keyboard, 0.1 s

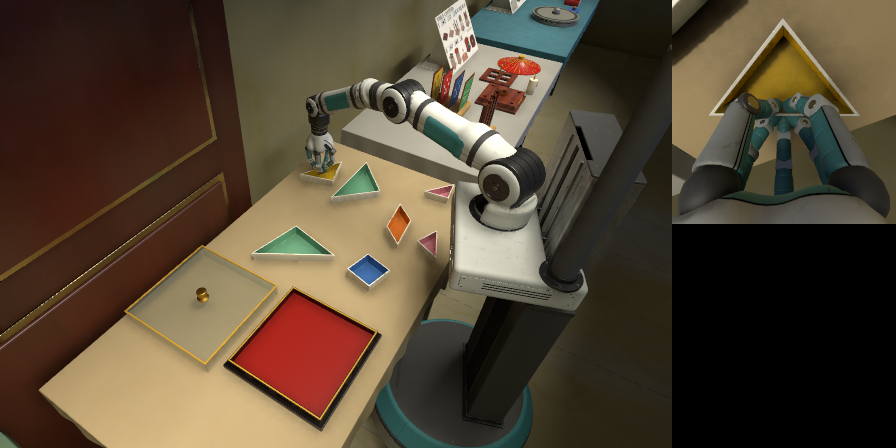R -33 994 1356, 3 100 -6, -90 6 43, 6, tips 0 -15 146, 13 -6 146, 6 7 149, -5 7 148, -9 -4 149. Base. Camera 1805, 2 69 73, 100 -2 0

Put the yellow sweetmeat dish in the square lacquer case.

> r3 index 1 1 1 ring -1 0 2 little -1 -1 1
